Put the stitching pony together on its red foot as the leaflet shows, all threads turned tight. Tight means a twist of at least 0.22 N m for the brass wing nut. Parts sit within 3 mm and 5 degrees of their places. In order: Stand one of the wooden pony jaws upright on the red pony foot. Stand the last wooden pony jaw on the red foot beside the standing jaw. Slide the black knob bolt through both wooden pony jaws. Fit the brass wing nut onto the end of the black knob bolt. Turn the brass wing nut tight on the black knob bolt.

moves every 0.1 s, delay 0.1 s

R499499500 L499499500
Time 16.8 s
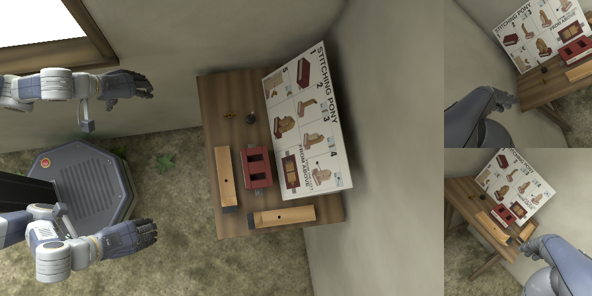C580 R437763246500600500594500534096t515488623i521606624m504606625r487607622l472604602e377775251 L434767333500600500406500466096t515512623i521394624m504394625r487393622l472396602e355770339

B502498500
B506491501
B512482503
B518473505
R503502496 L503501496 B523466506
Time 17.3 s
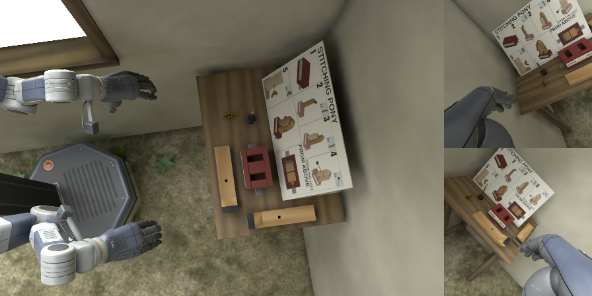C580 R440762244500600500594500535096t515488623i521606624m504606625r487607622l472604602e381775249 L436766331500600499406500465096t515512623i521394624m504394625r487393622l472396602e359769336

B527459507
B531454508
B534450508
B536447508
B537446509
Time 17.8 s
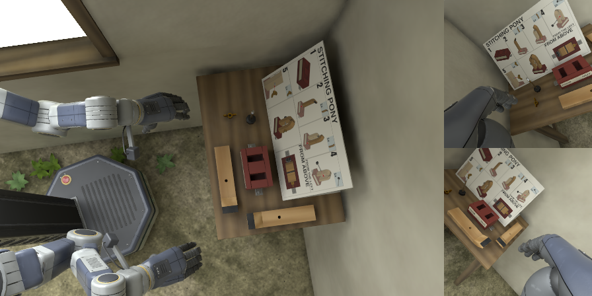C580 R465763230500600500593500537096t515488623i521606624m504606625r487607622l472604602e405775234 L459767317500600500407500463096t515512623i521394624m504394625r487393622l472396602e381769321

B537446509
B535448509
B533451508
B530456507
B526462506
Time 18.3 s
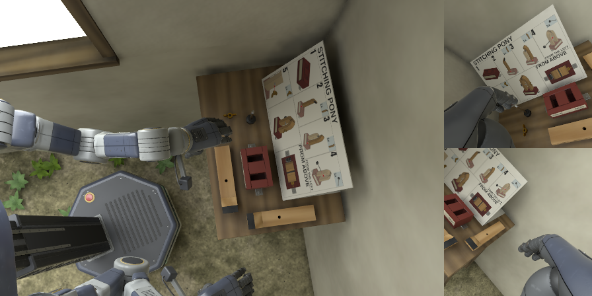C580 R499763213499600500591500540096t515488623i521606624m504606625r487607622l472604602e435775217 L490767299499600500409499459096t515512623i521394624m504394625r487393622l472396602e408770302

B521468506
B516476505
B510484503
B505493501
hold
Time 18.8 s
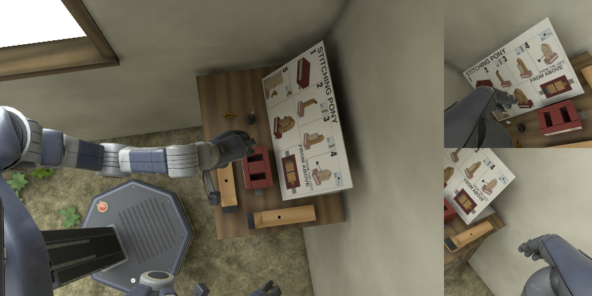C580 R513763206499600500591500542096t515488623i521606624m504606625r487607622l472604602e452775207 L502767293499600500409499458096t515512623i521394624m504394625r487393622l472396602e423770292

hold
hold
hold
hold
hold
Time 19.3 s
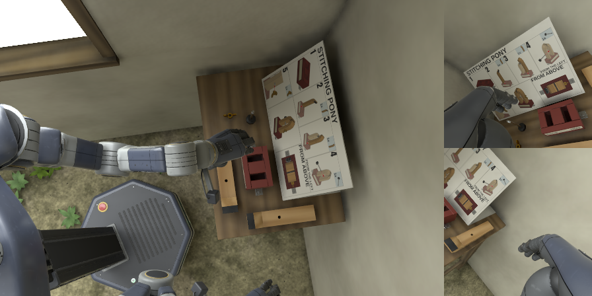C580 R513763207500600500591500542096t515488623i521606624m504606625r487607622l472604602e453775207 L502767293500600500409500458096t515512623i521394624m504394625r487393622l472396602e424770292

hold
hold
hold
R499503500e500504500 L499503500e501504500
R499511500e500511500 L499511500e501511500
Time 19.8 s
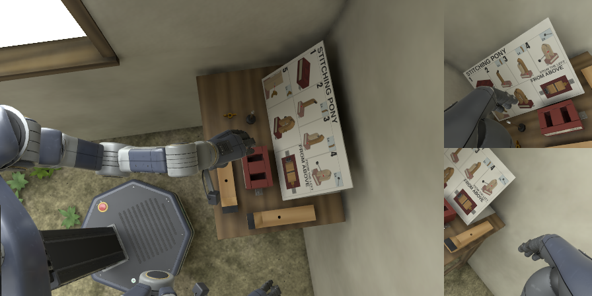C580 R513763207500600500591500542096t515488623i521606624m504606625r487607622l472604602e453775207 L502767293500600500409500458096t515512623i521394624m504394625r487393622l472396602e424770292

R499519500e499518500 L499519500e499518500
R499523500e496521499 L499523500e498521500
R499524500e495522498 L499524500e497521500
R498521500e498520499 L498521500e499520500
R498514500e506518503 L498514500e504518500
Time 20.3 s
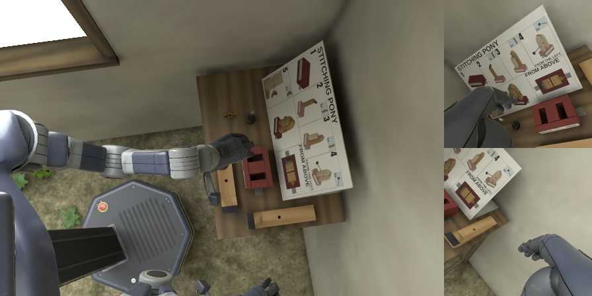C580 R513775206500600500591500542096t515488623i521606624m504606625r487607622l472604602e450784207 L502779293499600500409499458096t515512623i521394624m504394625r487393622l472396602e423779292

Re510511504 L499505500e505511501
hold
L499499501
hold
hold
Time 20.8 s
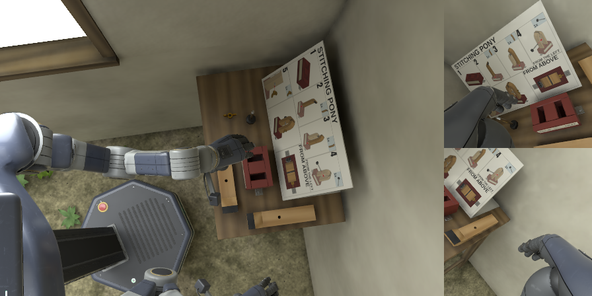C580 R513777206500600500591500542096t515488623i521606624m504606625r487607622l472604602e453789207 L502781293500600500409500458096t515512623i521394624m504394625r487393622l472396602e424784292

hold
R499500501i499500500m500493500r500499500 L499500500
Ri497500500m500467494r500480501l501492504
Ri495500500m501444473r501448487l503463506
Ri495500500m502448456r502437457l507439486
Rm501471460r502456447l507445457
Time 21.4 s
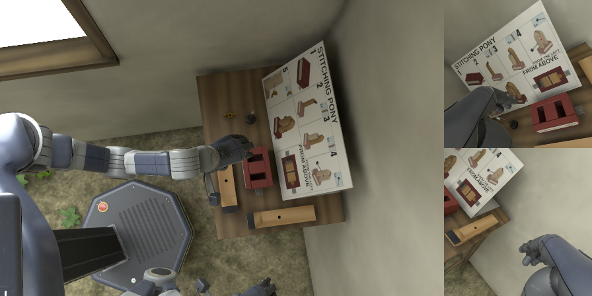C580 R513777207500600500591500542086t515488623i518605624m505573619r488584622l473593607e453789207 L502781293500600500409500458096t515512623i521394624m504394625r487393622l472396602e424784292

Rm501491478r502484459l505472452
Rm501498493r501498486l501496471
Rm501499494r500500498l500501493
Rm500500495r500500498l500500498
Rr500500498l500500498
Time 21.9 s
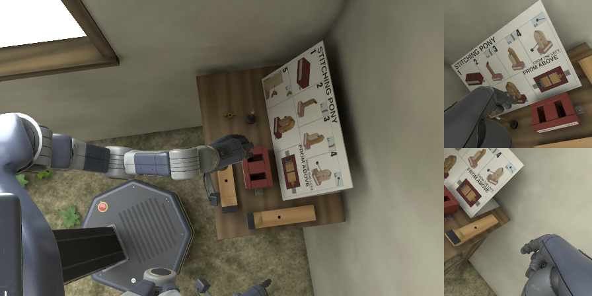C580 R513777207500600500591500542072t515488623i515605624m506543578r490539570l479539562e453789207 L502781293500600500409500458096t515512623i521394624m504394625r487393622l472396602e424784292

Rr500500498l500500498
R499500500t500503501i500492502r500501498
R499502502500498500500t500511502i500484502
R499504506500495500500t500511501
R500508511500492500500t500512500i500495500
